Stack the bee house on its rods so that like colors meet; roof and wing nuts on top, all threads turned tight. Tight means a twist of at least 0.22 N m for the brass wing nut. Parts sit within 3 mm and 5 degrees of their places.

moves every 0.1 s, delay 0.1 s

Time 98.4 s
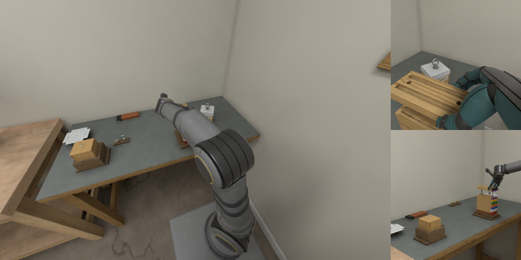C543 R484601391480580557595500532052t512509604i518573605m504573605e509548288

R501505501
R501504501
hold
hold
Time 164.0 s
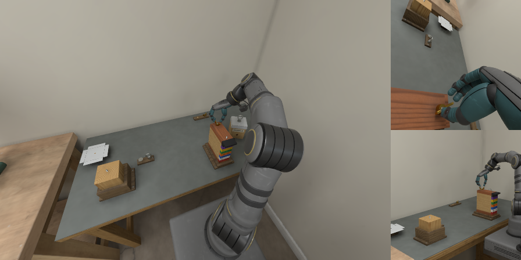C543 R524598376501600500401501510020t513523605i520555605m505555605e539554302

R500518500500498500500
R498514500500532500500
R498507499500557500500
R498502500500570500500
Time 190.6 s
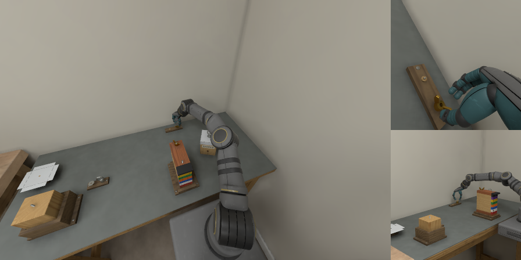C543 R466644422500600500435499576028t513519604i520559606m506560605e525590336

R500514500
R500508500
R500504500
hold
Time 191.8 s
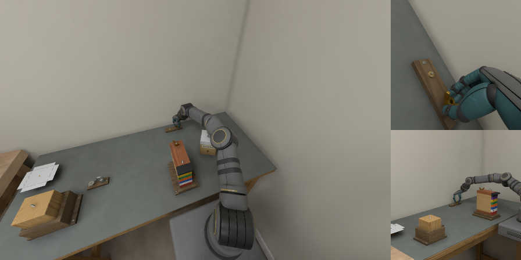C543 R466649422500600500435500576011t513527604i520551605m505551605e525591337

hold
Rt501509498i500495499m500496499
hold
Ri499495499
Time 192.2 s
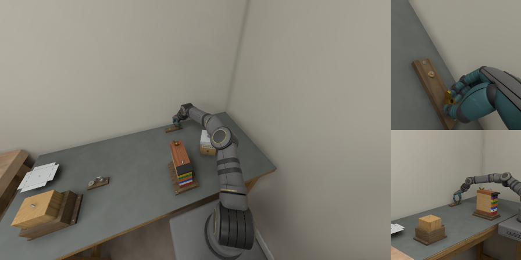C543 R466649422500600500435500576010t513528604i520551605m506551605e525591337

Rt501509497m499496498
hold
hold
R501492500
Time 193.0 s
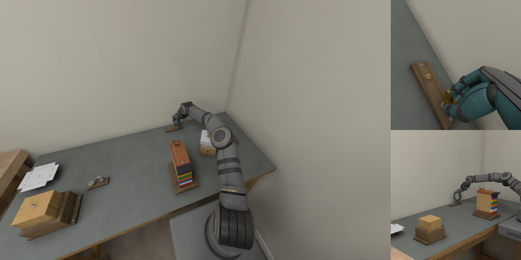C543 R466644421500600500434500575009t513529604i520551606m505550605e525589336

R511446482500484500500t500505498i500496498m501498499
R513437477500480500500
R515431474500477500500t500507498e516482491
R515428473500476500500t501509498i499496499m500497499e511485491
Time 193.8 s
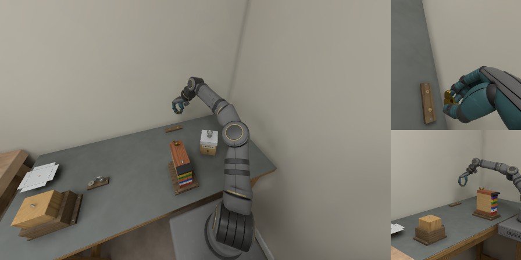C543 R474606408500600501409500542009t513529604i520551605m505550604e530578330

R512459478500484500500
R508475485
R505488492499495500500
Rt500506499i499496499m500498500
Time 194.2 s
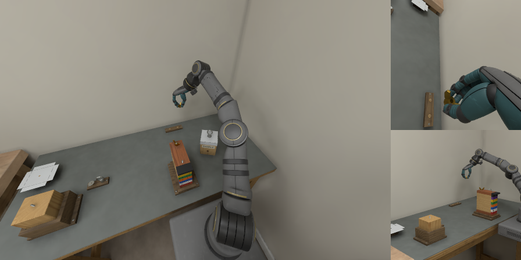C543 R477593401500600501404499526009t513529604i520551605m505550604e528576329

hold
hold
Rt501506498m500497499
B497501500
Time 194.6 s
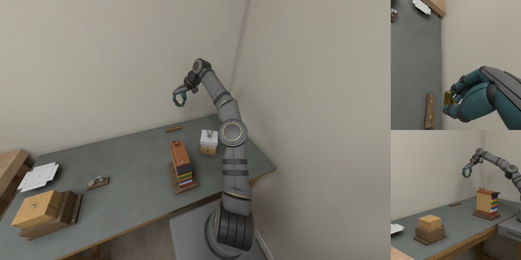C543 R477592401500600500403500525010t512528604i520551605m505551605e528576329

B488505500
B475511500
B462517500
B451522501
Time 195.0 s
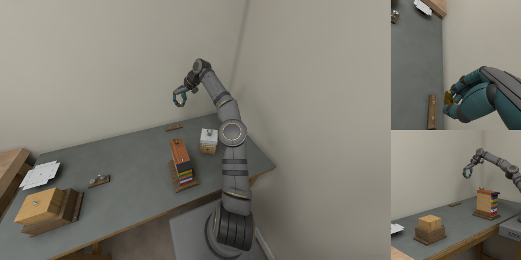C544 R477593401500600500403500525010t512528604i520551605m505550605e528576326

B444525501
B440527501
B440527500
B443525500
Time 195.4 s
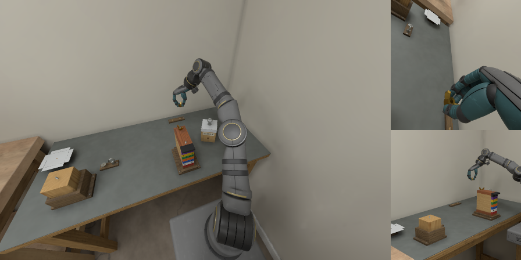C543 R477592401500600500403500525010t512528604i520551605m505550605e528576326

B451522500
B461517501
B473512501
B486506500
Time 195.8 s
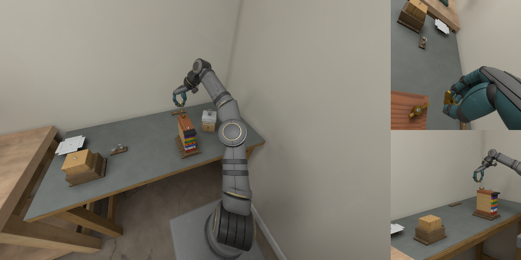C543 R477592401500600500403500525010t512528604i520551605m505550605e528576330

hold
hold
hold
hold
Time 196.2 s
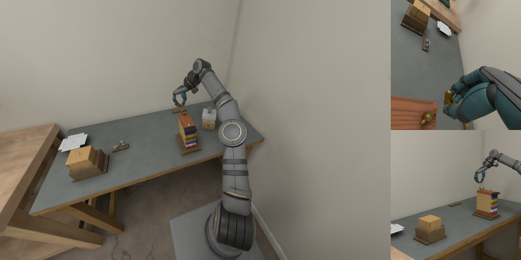C543 R477592401500600500403500525010t512528604i520551605m505550605e528576329

R504499492500495500500
R509499484500489500500
R514498476500483500500
R516498472500478500500
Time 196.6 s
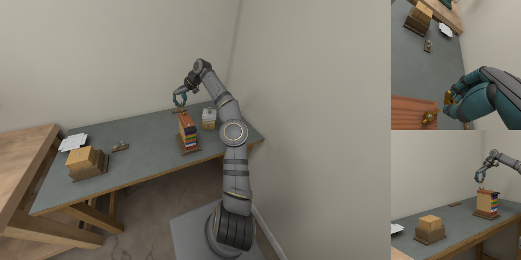C543 R478592398500600500402500520010t512528604i520551605m505550605e532575328

R516500470500476500500
R516502470500474500500
R517505470499475500500t501507498m500496498
R516506471499475500500t501508498i499495499m500495498
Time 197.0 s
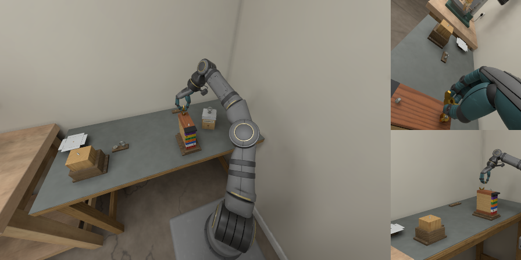C543 R484593388500600501400500491010t512528604i520551605m505550605e538574326

R515508473499477500500t501510497
R512507477500480500500
R509505484500486500500t501508497
Rt500506498i500495498m500497498
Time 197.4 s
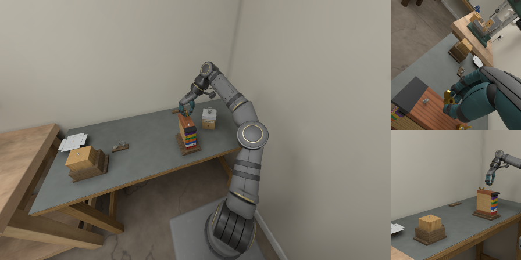C543 R488595380500600500405500469009t513529604i519551606m505550605e543575325

hold
Rm500497499
Rt501507498i499496499
hold
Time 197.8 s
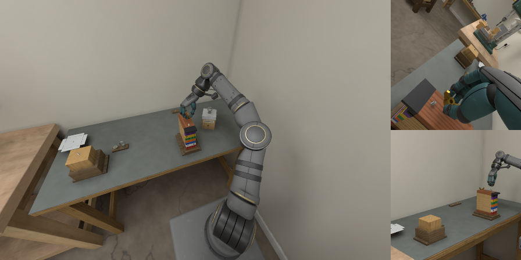C543 R488595379500600500406500466009t512528604i520550605m505550605e544575325

R500504498
R500510494
R501516492
R501517493e516505496
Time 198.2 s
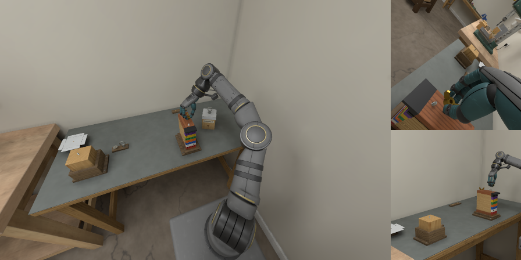C543 R488597379500600500406500466009t513528604i520550605m505549605e546575324

R501516496
R501512498
R500510500
R500509500
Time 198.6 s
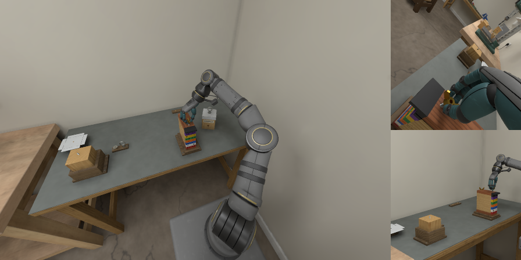C543 R489602377500600500406500466009t513528604i520550605m505549605e549576323

R500508500
hold
hold
hold
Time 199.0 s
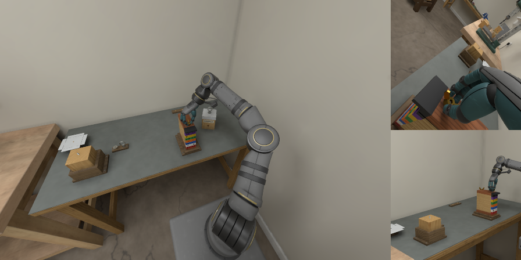C543 R489604377500600500406500466009t513528604i520550605m505549605e550577323

hold
R500499500500520499500
R500499500500541499500
R500499499500559500500
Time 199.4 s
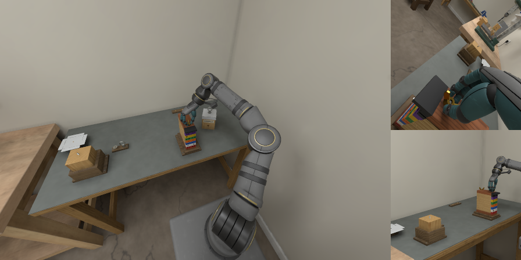C543 R489604377501600500401501489009t512528604i520550605m505550605e553574320

R500500498500567501500
R500500499500569501500t501509498m500495498e497449433
R500500499500569501500t502510498m500494497
R499500499500569501500i499496499
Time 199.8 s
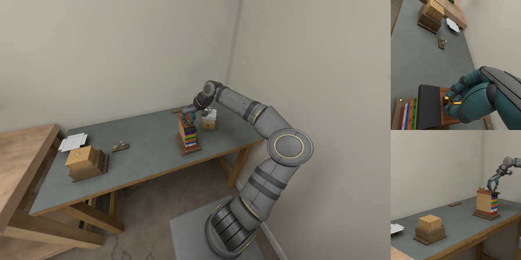C543 R488604377500600500414500550008t511529604i520549605m506551605e554559300

R499499499500569500500t503509497
R498501500500569500500
R498502500500569500500t504507498i500497499m499494497
R498505501500570500500t503504499m499493497
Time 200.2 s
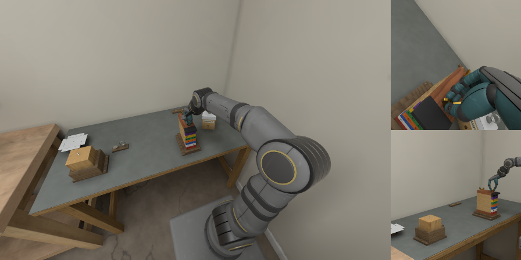C543 R488603377500600500470500596004t512532603i519548605m506551605e533546283

R499505501500570500500t501504499m499495498
R499504501500570500500t501505499
R499504501500570499500t501503499i500499499m499496498
R499503501500570499500e421520515
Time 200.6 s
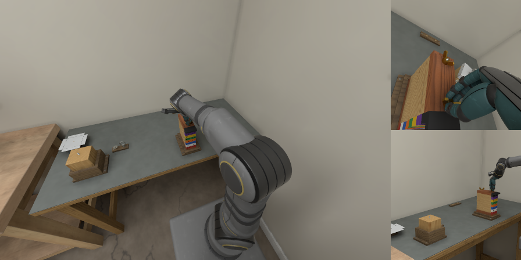C543 R488603377499600500543501590006t512531603i520548605m505552605e514546283

R499503501500570499500t501503499i500499500m500497499
R499503501500570499500t500501500i500499500m500499500
R499503501500566500500t500501500i500501500m500501500e444542541
R498503500500548500500t500499500m500501500
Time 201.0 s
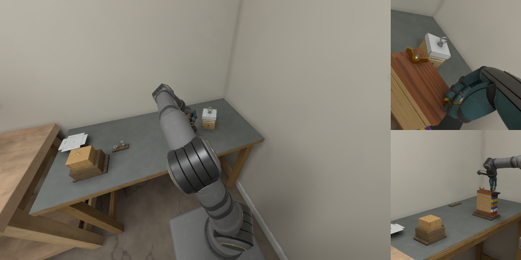C543 R488603377500600500593500537008t511529604i520548605m505552605e491556291

R498502500500528500500t501499500i500503500m500502500
Rt501499500i500503501m500502500
Rt501498500i500504501m500502500
Ri500504500m500502499
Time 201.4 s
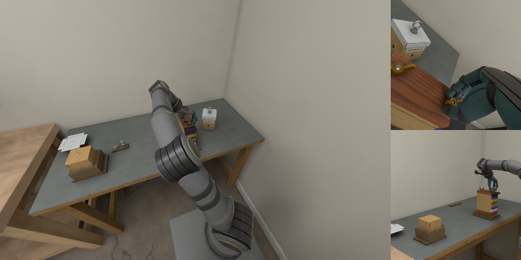C543 R488604377500600500599500513015t512527604i520552605m506557606e487561297

Ri500502500
R500492500500495500500
R501480501500488500500
R501475501500473500500i500499500m499498500
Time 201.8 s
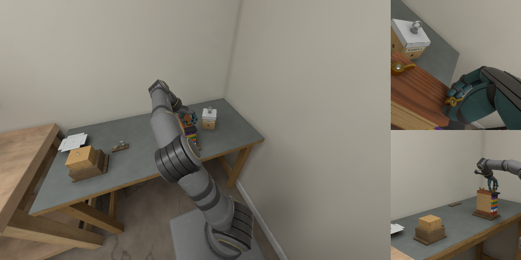C543 R488602377500600500599500517017t512526604i520554605m506558605e487561296

R501479501500455500500e536468469
R501489500500439500500t500499500i500501500m500498500e555461463
R500496499500430500500t500498500i500502500e573462465
R499500498500426500500e583471474
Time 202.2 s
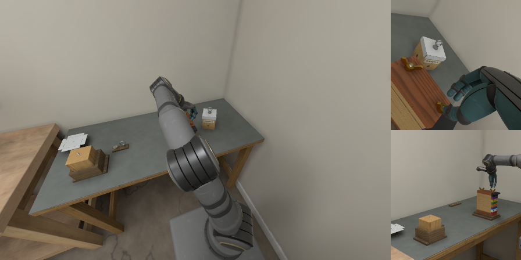C543 R488597378500600500575500566017t512525604i520554605m505556605e501550286

R499501498500426500500t500498500
R499501498500425500500i500501500
R500500498500426500500e567498496
R501499498501426500500t501499501
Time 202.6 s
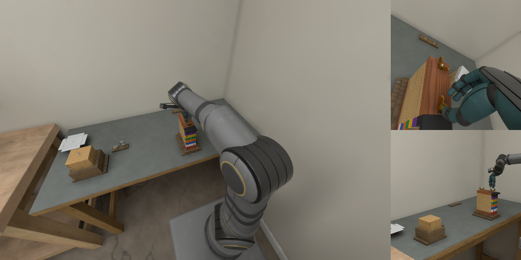C543 R487598377500600499505501600019t512524604i520555605m506556605e525546281

R502498499501426501500
R503498500501426501500
R503500501500425500500
R502503501500425500500
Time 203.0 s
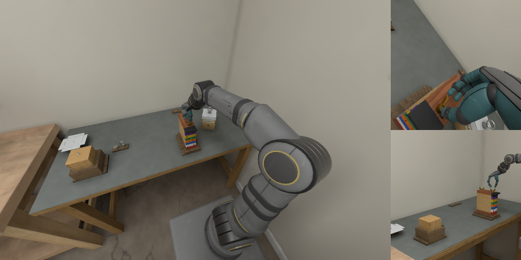C543 R488596376500600500433500574020t513523605i520556605m506556605e545551290

R502504501500425500500
R502504501500425500500
R502503502500425500500
R502508502500439500500
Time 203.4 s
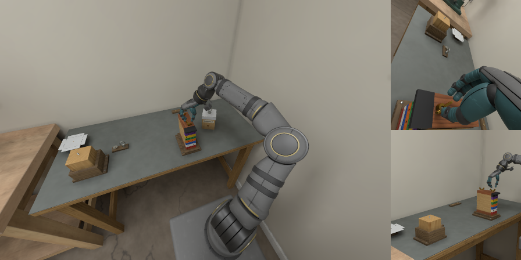C543 R489597376500600500400500502020t513523605i520556605m506556605e553567312

R501517501500463500500
R500519500500498500500
R499514498500532500500
R499506498500556500500e521466448
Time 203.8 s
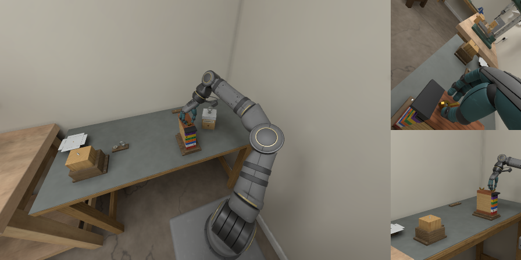C543 R489602376500600500402500482020t513523605i520556605m506556605e552571318

R498501498500570500500e508454434
R498500500500575500500
R498499501500577501500
R498499501501577501500
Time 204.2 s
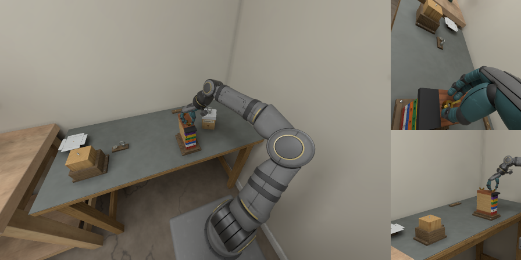C543 R488602376501600500416501554021t512522605i520556605m506557605e551556297

R498501502501577501500t501501499
R498505502500577500500m499498500
R498508504499576500500m499497500
R499506504499577501500t502501500
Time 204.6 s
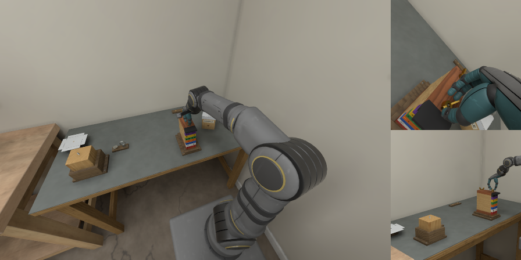C543 R488602376501600499493501600021t512523604i520556605m505557606e529546281

R501503505501577501500
R501500504502578500500
R502499503502578499500m500498499
R501499502501577499500
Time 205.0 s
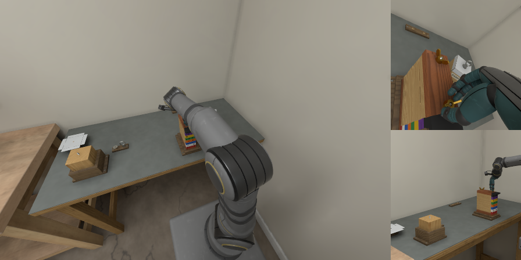C543 R488602377500600499561501579020t513523604i520556605m505556606e507548284

R501499502501577500500t500501500e426544541
R500496501501559500500
R500488501500529500500
R499484500500492500500
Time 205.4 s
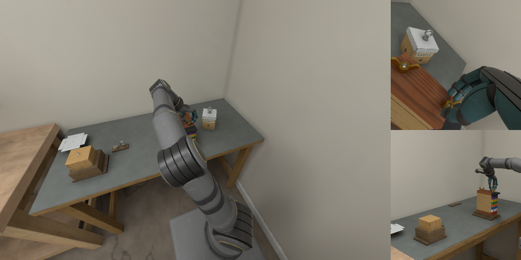C543 R488601378500600500597500523020t513523604i520556605m505556605e488559294

R500485499500461500500e532473473
R500491498500440500500e555462463
R500497498500429499500m500501500e575462465
R499500498500425499500
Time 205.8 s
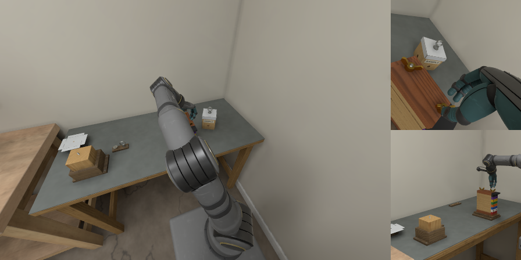C543 R488597378500600500575500566019t513523604i520556605m505554605e501550286

R499502498500424500500
R499501497500424500500e581491492
R500501498500424500500t500499500
R501499498501424500500
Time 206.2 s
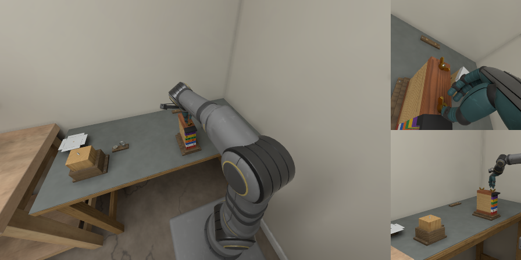C543 R487598376500600499503501600019t513523604i520556605m505555605e526546281

R502498499501424500500
R503499500501424501500
R503501501500424500500
R503503501500424500500
